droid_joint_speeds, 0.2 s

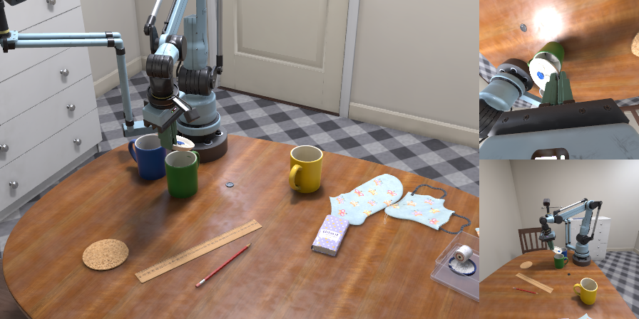R joints 25 -10 108 -3 102 112, 220 -116 171, -21 5 -98, 66 -73 -18, 6. Camera 1400 -279 879, -81 23 -54, 28 96 -1

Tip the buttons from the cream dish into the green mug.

[0.22, 0.30, 0.11, -0.13, -0.12, -0.27, 1.00]
